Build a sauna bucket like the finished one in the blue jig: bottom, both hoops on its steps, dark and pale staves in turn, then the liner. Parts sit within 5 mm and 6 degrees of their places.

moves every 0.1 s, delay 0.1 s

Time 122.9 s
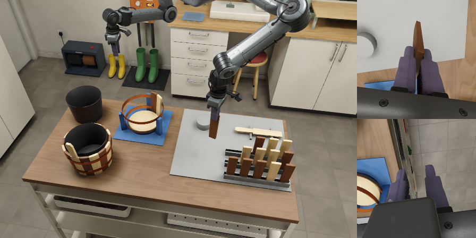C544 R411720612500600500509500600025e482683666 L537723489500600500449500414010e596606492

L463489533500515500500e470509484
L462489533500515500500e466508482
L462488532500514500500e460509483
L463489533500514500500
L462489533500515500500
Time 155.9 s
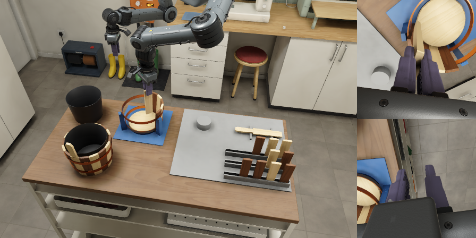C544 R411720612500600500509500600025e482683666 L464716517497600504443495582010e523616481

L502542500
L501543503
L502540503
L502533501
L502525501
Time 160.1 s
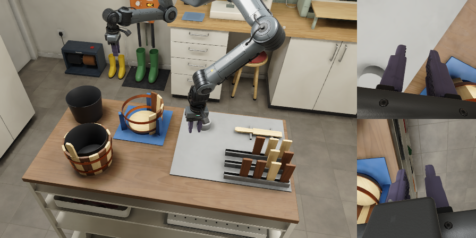C544 R411720612500600500509500600025e482683666 L519741483495600499402495481030e575620483

L530500480500481499500
L531500480500481500500
L531500481500481500500
L531500481500481499500
L529500480501481499500
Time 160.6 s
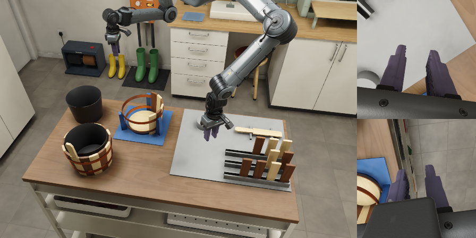C544 R411720612500600500509500600025e482683666 L536741472497600498415496447030e585615487

L530500480501482499500
L531500480500482499500
L531500481500481500500
L531500481501481500500
L530500480501481499500
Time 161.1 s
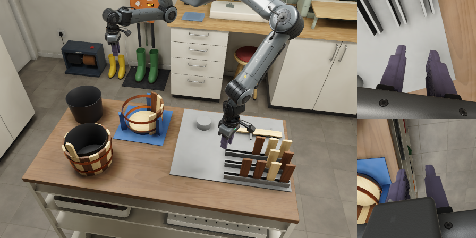C544 R411720612500600500509500600025e482683666 L553741462498600498439498420030e591612489

L529500480500481499500
L531501481500482500500
L531504481501482500500
L528508482501482499500
L519516488501486499500
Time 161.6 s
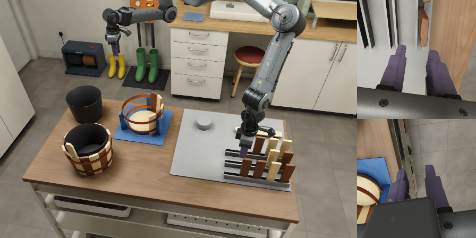C544 R411720612500600500509500600025e482683666 L570742451500600500471500404030e593612490

L510523494500491500500e485515494
L503523498500495500500
L500518498
L501510500
hold
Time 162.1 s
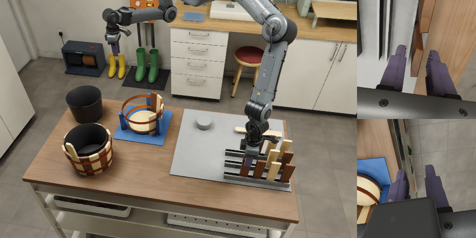C544 R411720612500600500509500600025e482682666 L574753448500600501483501401030e586619488

L500500499
hold
L499500500500500500479
hold
hold
hold
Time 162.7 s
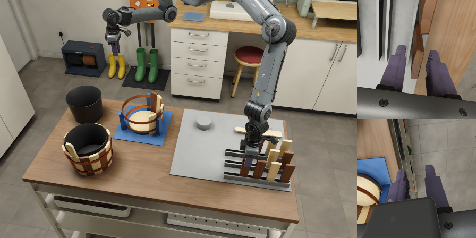C544 R411720612500600500509500600025e482683666 L574753448500600500483500401030e585620488

hold
hold
L500498500
L500490500
L500479500500501500497
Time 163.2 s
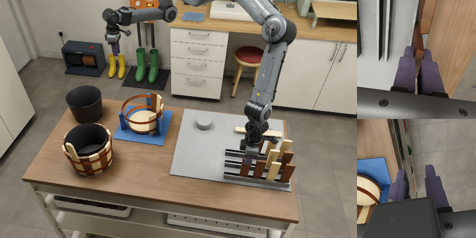C544 R411720612500600500509500600025e482683666 L574753449500600500483500401010e586620488

L499466501500503500500
L496459503500506500500
L489464506500512500500
L482474511500517500500
L476482514500518500500
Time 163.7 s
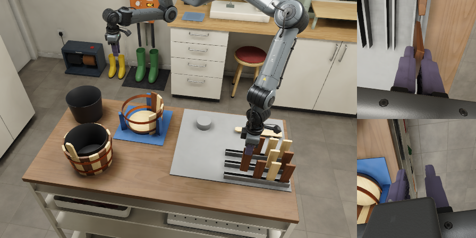C544 R411720612500600500509500600025e482683666 L572736450500600500473500404010e595608492

L474485515500518500500
L473488516501519500500
L472491516501519500500
L471493517500519500500
L471493517500519500500
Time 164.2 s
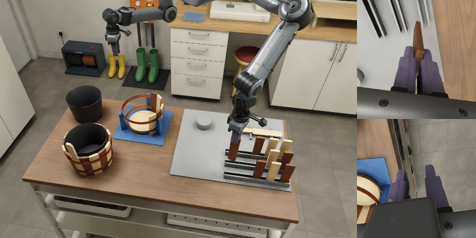C544 R411720612500600500509500600025e482683666 L557728458500600500441500419010e597605493

L471493516500519500500
L471494516500518500500
L471494517501518500500
L471494517501519500500
L471494517500519500500
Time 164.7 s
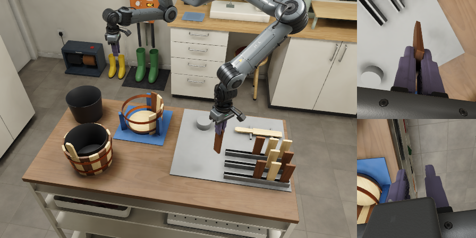C544 R411720612500600500509500600025e482683666 L541724467500600500416500445010e593607490

L471494517500519500500
L472494516500518500500
L471494516500518501500
L471494516500519500500e482504491
L471494517500519500500e479505491
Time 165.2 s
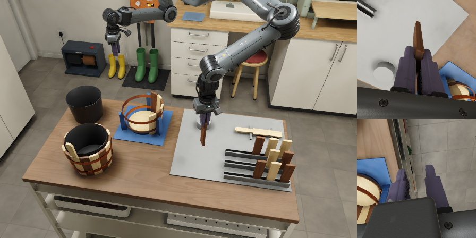C544 R411720612500600500509500600025e482683666 L525720476500600500402500479010e586611487

L471493516500519500500e479506492
L473494518501519500500e478504492
L471494517501518500500e475505492
L470494516500518500500
L471494517500519500500
